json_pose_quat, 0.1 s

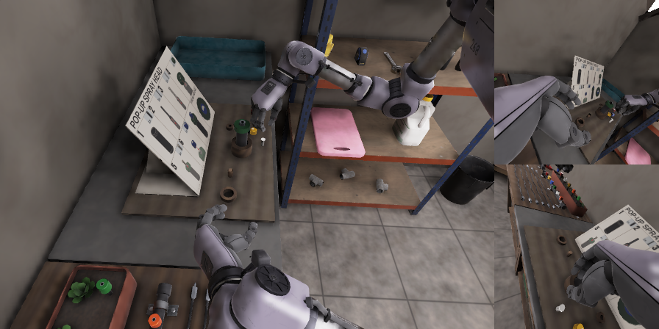R 434 -237 990, -1 1 -100, 63 77 0, 22, tips 16 30 123, 22 67 124, 5 67 124, -11 40 66, -27 37 59. L 434 186 1082, -24 -87 -43, -97 26 0, 53, tips 15 -13 125, 24 -80 126, 5 -81 125, -11 -40 66, -27 -38 59. Base. Camera 369 481 1563, 11 -68 -73, -98 -21 4
{"right": {"position": [0.434, -0.237, 0.990], "rotation": [0.006, -0.336, -0.942, -0.002], "gripper": 0.022, "thumb": [0.016, 0.030, 0.123], "index": [0.022, 0.067, 0.124], "middle": [0.005, 0.067, 0.124], "ring": [-0.011, 0.040, 0.066], "little": [-0.027, 0.037, 0.059]}, "left": {"position": [0.434, 0.186, 1.082], "rotation": [0.425, 0.514, -0.671, 0.324], "gripper": 0.053, "thumb": [0.015, -0.013, 0.125], "index": [0.024, -0.080, 0.126], "middle": [0.005, -0.081, 0.125], "ring": [-0.011, -0.040, 0.066], "little": [-0.027, -0.038, 0.059]}, "base": [0.000, 0.000, 0.000]}

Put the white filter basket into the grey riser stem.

{"right": {"position": [0.423, -0.262, 0.983], "rotation": [0.001, -0.521, -0.854, -0.002], "gripper": 0.030, "thumb": [0.015, 0.025, 0.124], "index": [0.022, 0.069, 0.125], "middle": [0.005, 0.070, 0.125], "ring": [-0.011, 0.040, 0.067], "little": [-0.027, 0.038, 0.060]}, "left": {"position": [0.431, 0.192, 1.083], "rotation": [0.425, 0.515, -0.669, 0.326], "ring": [-0.012, -0.041, 0.065]}}
